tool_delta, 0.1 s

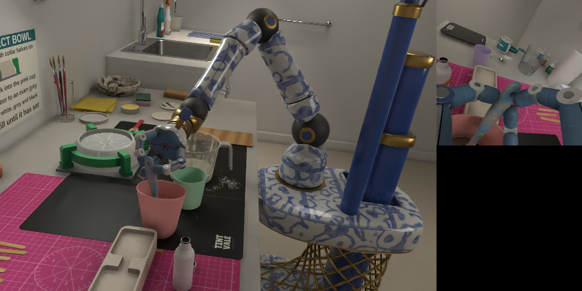R -113 372 666, -32 21 -92, -94 5 34, 15, tips 0 -20 130, 10 8 130, -11 8 130. Base. Camera 549, 4 41 91, 99 -10 0

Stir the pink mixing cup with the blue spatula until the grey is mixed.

R505500498500516496486t500512495i497488494m503488493 B500500500
